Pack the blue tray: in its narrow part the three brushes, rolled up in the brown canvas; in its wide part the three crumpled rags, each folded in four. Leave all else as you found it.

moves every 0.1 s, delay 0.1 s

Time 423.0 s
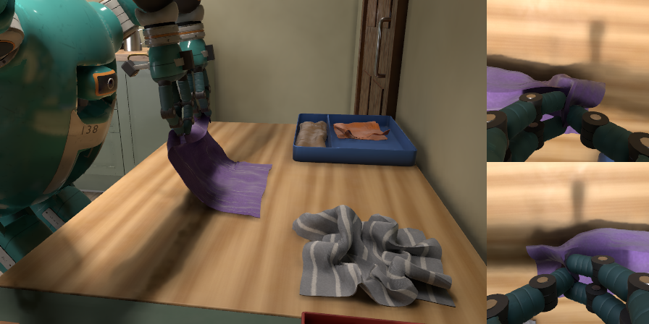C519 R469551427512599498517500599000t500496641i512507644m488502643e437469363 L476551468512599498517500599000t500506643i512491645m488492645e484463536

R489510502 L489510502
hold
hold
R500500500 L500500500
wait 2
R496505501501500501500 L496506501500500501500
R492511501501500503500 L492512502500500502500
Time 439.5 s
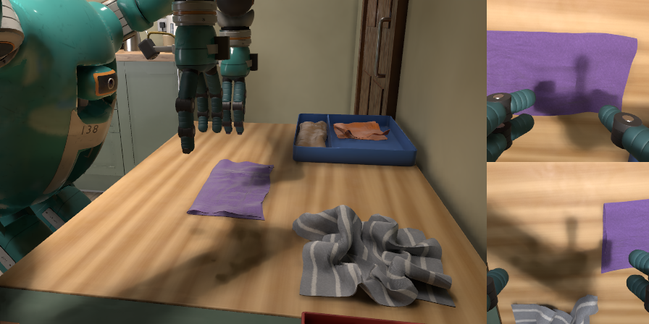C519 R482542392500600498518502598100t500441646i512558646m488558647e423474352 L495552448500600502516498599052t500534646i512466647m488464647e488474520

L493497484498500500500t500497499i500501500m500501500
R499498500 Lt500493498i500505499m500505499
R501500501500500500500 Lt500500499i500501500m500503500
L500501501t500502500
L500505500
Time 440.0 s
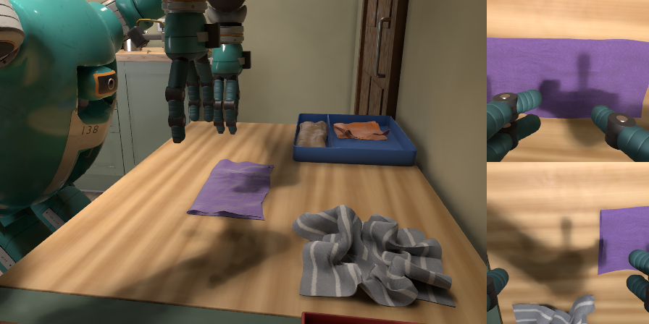C519 R480538392500600500517500599100t500441646i512558646m488558647e419474351 L492551442500600500517500599042t500529645i512471646m488470646e486473514

L502515499499500501500
L503522498i500499500m500499500
L504524497499501500500
L503523497498501500500t500501500
L502521497498500500500e502509496
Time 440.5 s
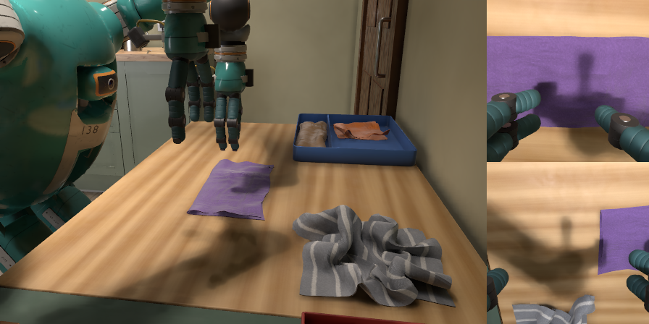C519 R480539392500600500517500599100t500441646i512558646m488558647e419474351 L493560441500600499518502598045t500531645i512470647m488469647e488478513

L502519498i500499500
L502518498499500500500
L502518498t500501500m500499500
L502516499499500500500
L502515499i500499500
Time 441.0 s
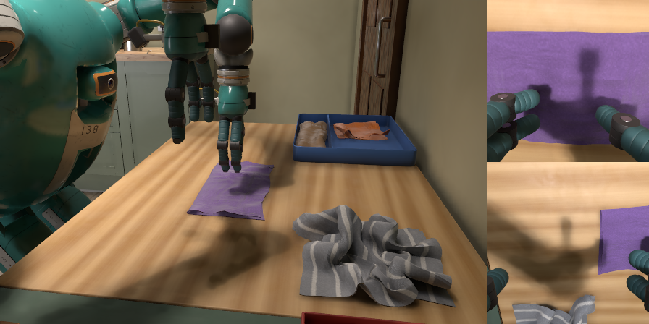C519 R480539392500600500517500599100t500441646i512558646m488558647e419474351 L494570440499600496518504598046t500532645i512469647m488469647e489484512

L501514499
L500512499
L500512500
L500511500
L500509500
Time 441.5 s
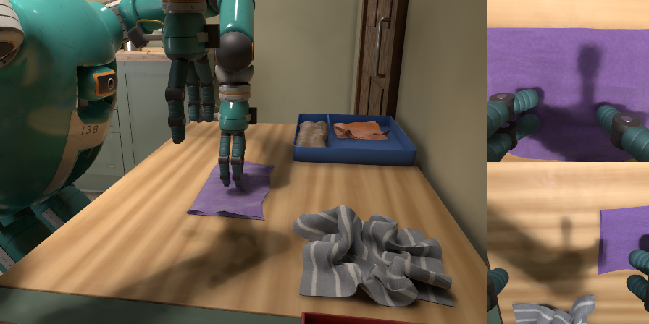C519 R480539392500600500517500599100t500441646i512558646m488558647e419474351 L495577440499600496517504598047t500533645i512468647m488468647e490489511

L500508500
L500507500
L500505500t500499500i500501500m500502500
L500504499t500493499i500506499m500506499
L500504498t500496501i500505500m500504500
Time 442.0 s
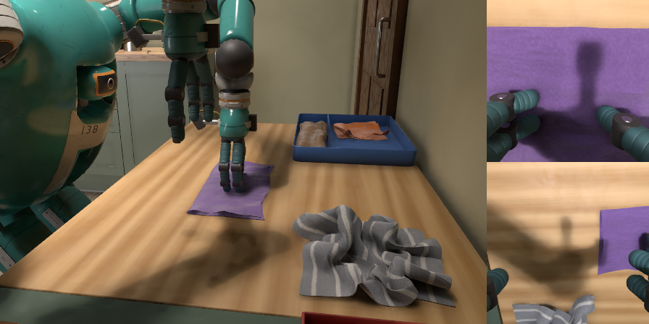C519 R480538392500600500517500599100t500441646i512558646m488558647e419474351 L495580440500600496517504598046t500532645i512469647m488469647e490491510

L499503496t500497500i500503499
L498503496t500484496i500512497m500513497e499500498
L499503496t500471490i500521494m500522493e499500498
L499503497t500469487i500524492m500525491e499499499
L500501497499500500500t500479491i500519494m500519494
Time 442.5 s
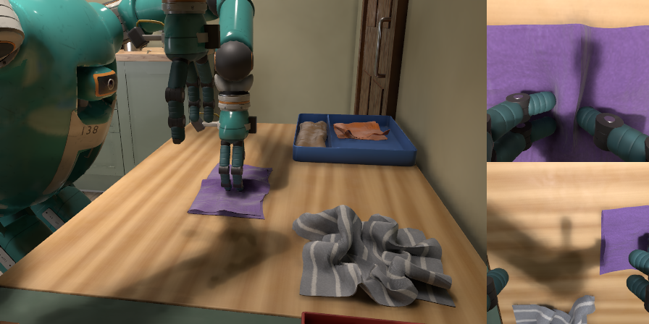C519 R480539392500600500517500599100t500441646i512558646m488558647e419474351 L494581438499600496517504598007t500510639i512486643m488487642e489491508

L499500497t500491498i500512497m500510498
L499500497t500496501i500508499m500505500
L500501497t500498501i500507499m500504500
L500501497499500500500t500500501i500505499m500502500
L499502497t500497500i500507498m500504499
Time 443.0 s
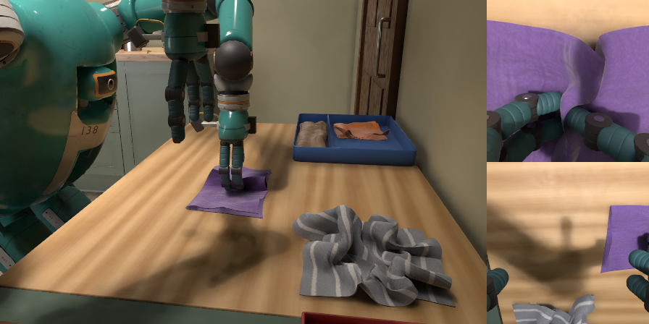C519 R480538392500600500517500599100t500441646i512558646m488558647e419474351 L494580437500600495517505598000t500507640i512488644m488492644e489491507

L499502497t500498500i500506498m500503499
Lt500498501i500505499m500502500
L499502498500500501500t500500501i500503499m500501500
L499502499t500501501i500502500m500500501
Lt500502501m500499501
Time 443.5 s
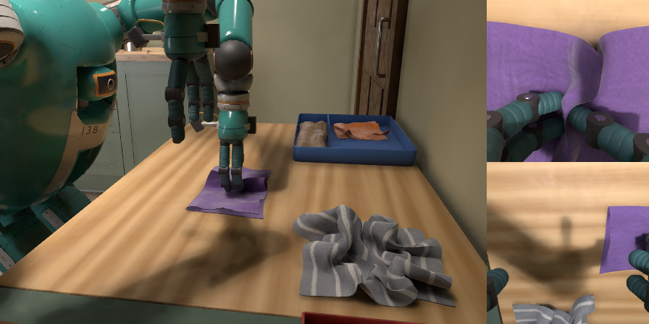C519 R480539392500600500517500599100t500441646i512558646m488558647e419474351 L494580435499600495517505598002t500509642i512489645m488492644e489492507

Lt500503502i500500501m500498501
Lt500503502m500498501
Lt500503502m500498501
hold
Lt500503502i500499501
Lt500498499i500503499m500503499
L500502501501500500500t500487494i500511495m500511495
Lt500477487i500519490m500519490
L499501500502500500500t500475485i500522489m500521489
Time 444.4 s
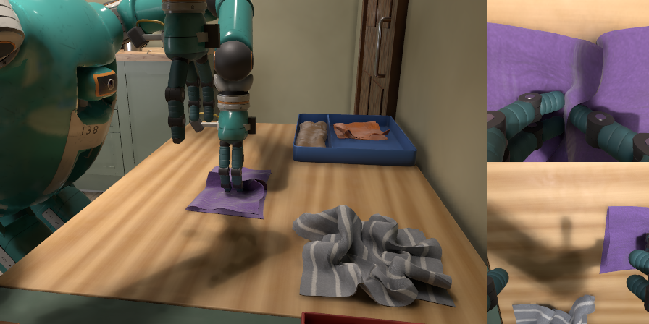C519 R480539392500600500517500599100t500441646i512558646m488558647e419474351 L494580435499600495517505598001t500509643i512490645m488492645e489492507

L499500500502500499500
L500500500502500499500
L500500500502500500500
L500500500502500500500
L500500500502500500500
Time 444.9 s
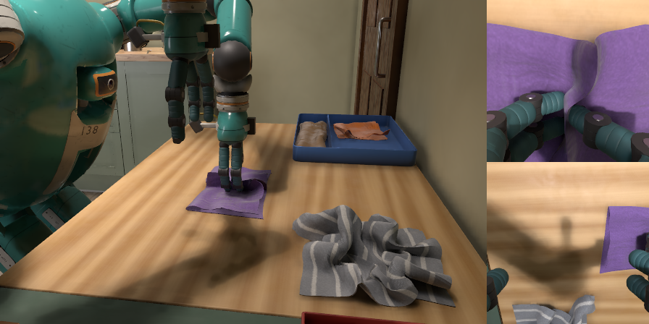C519 R480539392500600500517500599100t500441646i512558646m488558647e419474351 L494580435500600498517502598000t500508643i512491645m488492645e488492505

hold
hold
L500497500t500475485
L500494500
L500492500
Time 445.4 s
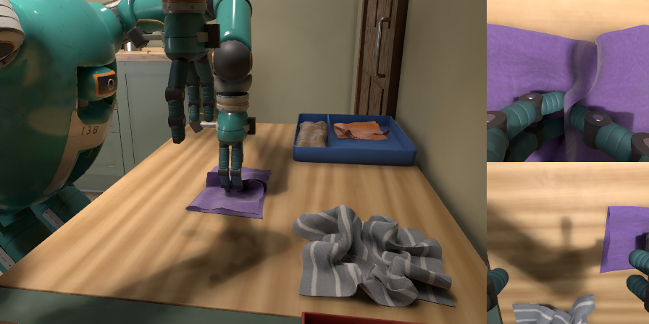C519 R480539392500600500517500599100t500441646i512558646m488558647e419474351 L494580436500600500517500598000t500508643i512491645m488492645e488492504

L500491500
L500490500
L500489500
L500489500
L500488500
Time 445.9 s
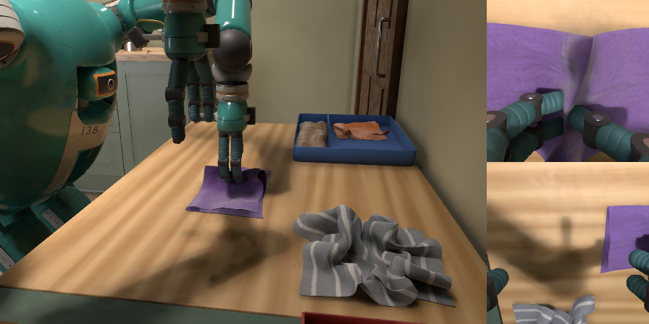C519 R480539392500600500517500599100t500441646i512558646m488558647e419474351 L494575436500600500517500598000t500508643i512491645m488492645e488489505

L500486500500500499500
L500484501e497486501
L500483501e497486502
L500483500500500499500
L500483501
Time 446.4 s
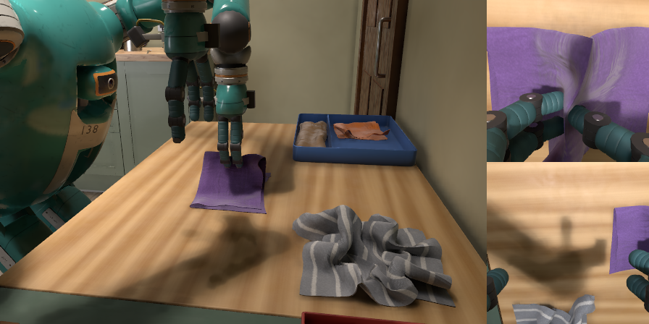C519 R480538392500600500517500599100t500441646i512558646m488558647e419474351 L494567436501600500517500598000t500508643i512491645m488492645e487483506

L500482501500500499500
L500483501500500499500
L500484501500500499500
L500484501500500499500
L500485501499500499500
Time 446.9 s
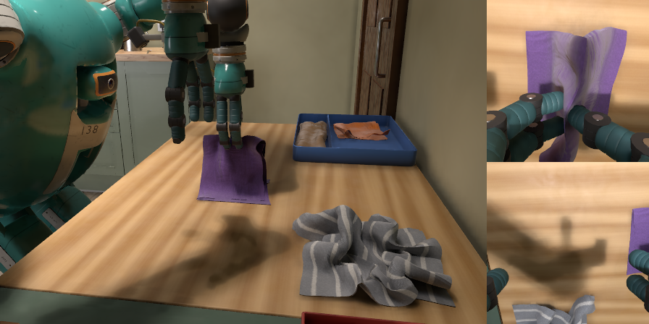C519 R480539392500600500517500599100t500441646i512558646m488558647e419474351 L494558436503600500517500598000t500508643i512491645m488492645e486479508

L501485501499500498500
L501485501499500498500
L501485501499500498500e496488502
L501485501499500498500
L502486501499500498500
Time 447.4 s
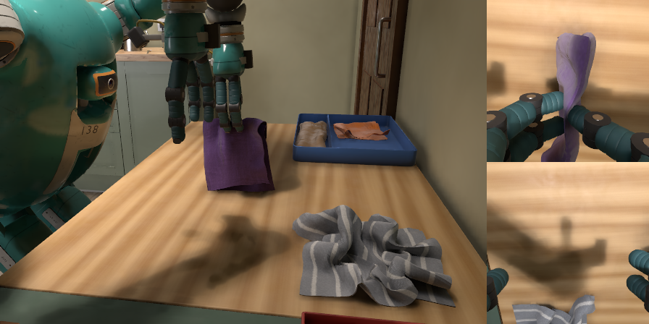C519 R480539392500600500517500599100t500441646i512558646m488558647e419474351 L495550437506600498517501598000t500508643i512491645m488492645e485473510

L502486501498500497500
L502486502498500497500
L501485502498500497500
L502486501498500497500
L502488501498501497500
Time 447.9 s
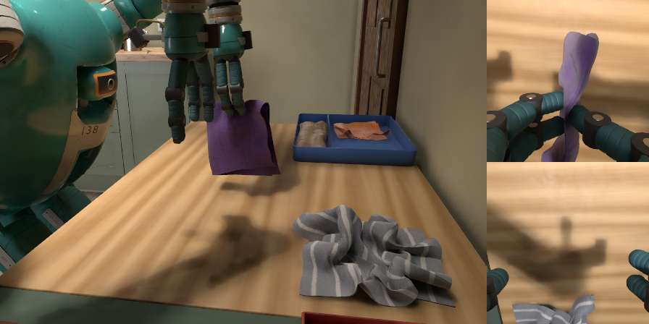C519 R480539392500600500517500599100t500441646i512558646m488558647e419474351 L496542437511599495517504598000t500508643i512491645m488492645e483468514

L502492501
hold
hold
hold
hold
